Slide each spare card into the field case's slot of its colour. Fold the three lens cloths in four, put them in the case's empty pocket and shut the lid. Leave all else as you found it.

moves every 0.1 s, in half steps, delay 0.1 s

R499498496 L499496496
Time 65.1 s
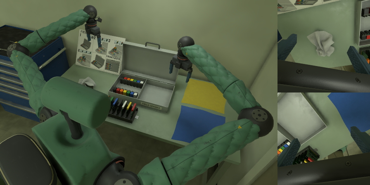C542 R571677478500600500572500430110e617637361 L431670563500600500572500430110e328654500

R488500498500498500500
R471506502500496500500
R450512508500492500500
R434518512500490500500
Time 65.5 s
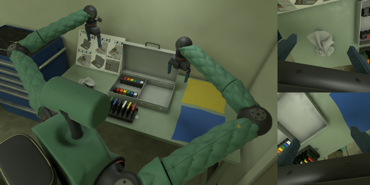C542 R567678479500600500573500432110e617638362 L431670563500600500572500430110e328654500

R422522515502488501500
R416524514502488501500e475512557
R412526515500486500500e469508561
R414526516500486500500e466508564
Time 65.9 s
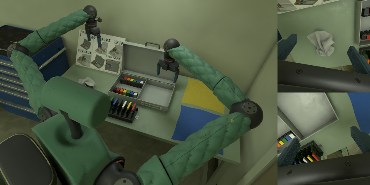C542 R551683482500600500579500438110e613639370 L431670563500600500572500430110e328654500

R409528516500486500500
R409526516500486500500
R411526517502486501500
R412524515502486501500
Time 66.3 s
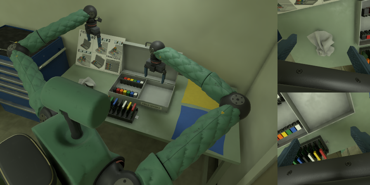C542 R533689487501600500584499446110e607640382 L431670563500600500572500430110e328654500

R410526514500486500500
R412526515500486500500e453514566
R409528516501486503500e448514566
R411526517502486501500
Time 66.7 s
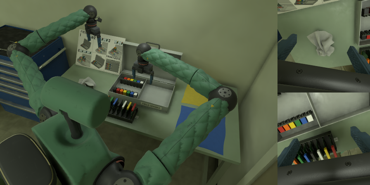C542 R515695491501600500589499455110e599642394 L431670563500600500572500430110e328654500

R416524514500486500500
R425520513500488500500
R441516511502492501500
R453512506502494501500 L501496496
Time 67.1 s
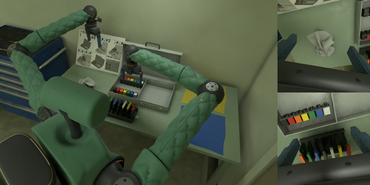C542 R498701494500600500593500463110e590643405 L431670563500600500572500430110e328654500

R471506502500496500500
hold
hold
hold
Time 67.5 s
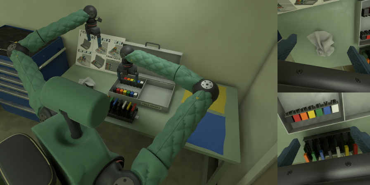C542 R493702495501600500594499465110e586644409 L431670563500600500572500430110e328654500

hold
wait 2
R499494496
R500494494
hold
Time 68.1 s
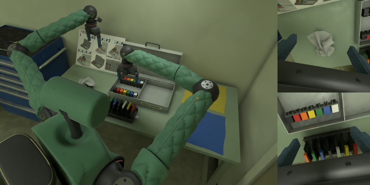C542 R493702495500600500594500465110e586644409 L431670563500600500572500430110e328654500

hold
hold
R484498460
R468500423501498503500
R461502401e514496486
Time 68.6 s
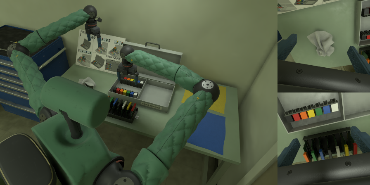C542 R492702493500600500594500465110e586644408 L431670563500600500572500430110e328654500

R463502402
R461502403
R464502411
R477500441
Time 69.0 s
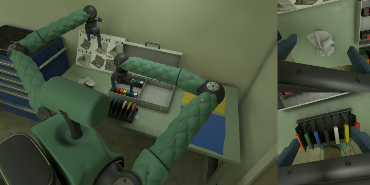C542 R484703473499600501594501466110e590642404 L431670563500600500572500430110e328654500

hold
hold
R501498498
R501498498500500500460
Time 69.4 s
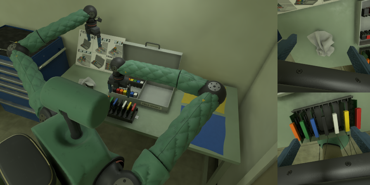C542 R481703466499600501594501466110e591641403 L431670563500600500572500430110e328654500

R499504496500500500460
R499510496500500500460
R500520494500500500460
R502528494500500500460
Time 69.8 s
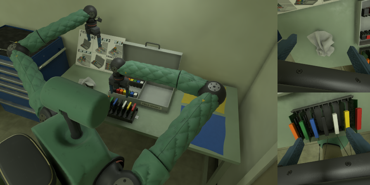C542 R481705466499600500594501466080e591642403 L431670563500600500572500430110e328654500

R502532494500500500460
R502530494500500500460
R500530494500500500475
R501530492e497518509
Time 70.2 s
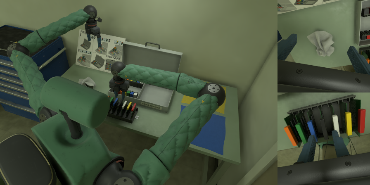C542 R481711466499600500594501466029e591646404 L431670563500600500572500430110e328654500

R500522494
R501512496501502498500
R501506498
R501500498500500500500
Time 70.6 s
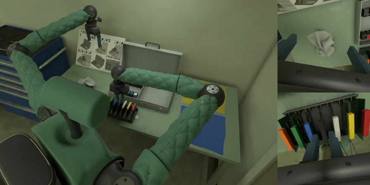C542 R481716465500600500594500466022e591648404 L431670563500600500572500430110e328654500

hold
hold
R499508496
R499520496
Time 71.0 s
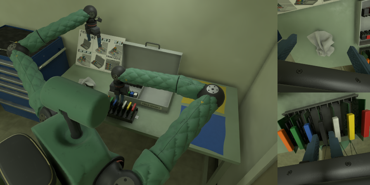C542 R482717465500600500594500466022e591648405 L431670563500600500572500430110e328654500

R499526496
R499526497
R499526497
R501524496
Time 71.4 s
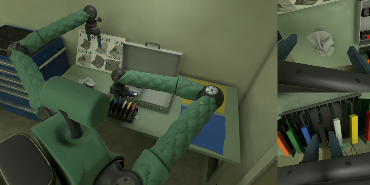C542 R481722465500600500594500466022e592651405 L431670563500600500572500430110e328654500

R501514496
hold
hold
hold
R499496497500500500478
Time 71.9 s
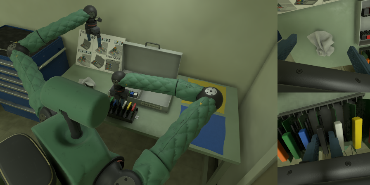C542 R482725465500600500594500466022e592653406 L431670563500600500572500430110e328654500

hold
hold
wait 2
R501498496501500498500
hold
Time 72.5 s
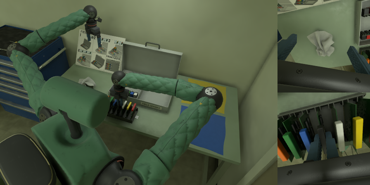C542 R481725465499600500594501466011e592653406 L431670563500600500572500430110e328654500

hold
R503482497
R503466497
R501448496
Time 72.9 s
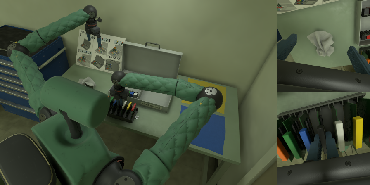C542 R481725465499600500594501466011e592653406 L431670563500600500572500430110e328654500

R501436496
R501428496e491462497
R498424499
R497426509
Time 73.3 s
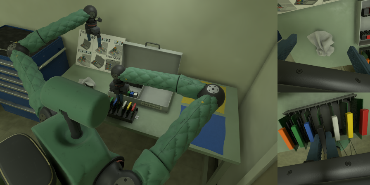C542 R482713465500600500594500466011e591646404 L431670563500600500572500430110e328654500

R498434525
R495452545
R493472561
R492490569
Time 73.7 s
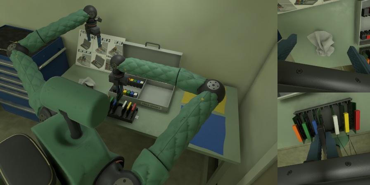C542 R481700470500600500594500466011e589640404 L431670563500600500572500430110e328654500

R492496569503500499500
R492496569e459510538
R492496569e457508538
R493496572e454510539
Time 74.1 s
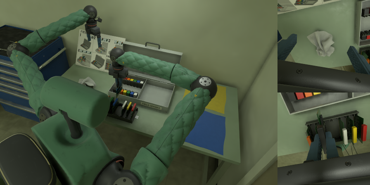C542 R479699485501600500594499466011e582641411 L431670563500600500572500430110e328654500

R493498572
R491498573
R491498571
R491496571
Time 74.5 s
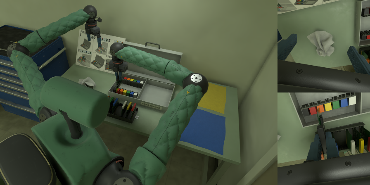C542 R478699501501600500594499466011e574642418 L431670563500600500572500430110e328654500

R492496569
R492496569
R492498569
R492510565
